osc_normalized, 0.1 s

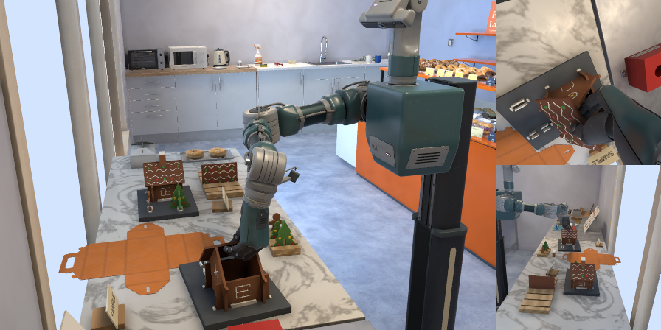R 520 134 133, 48 -60 -63, -23 61 -76, 1, tips 15 39 124, 20 56 125, 4 54 125, -13 51 121, -27 52 109. Base. Camera 691 1115 630, -19 -94 -29, -98 21 -2

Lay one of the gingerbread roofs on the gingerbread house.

[0.000, 0.000, 0.000, 0.000, 0.000, 0.000, 0.94, 0.000, -0.009, 0.001, 0.000, 0.012, 0.001, 0.000, 0.008, -0.001, -0.001, 0.011, 0.000, 0.000, 0.010, 0.000, 0.000, 0.000, 0.000]
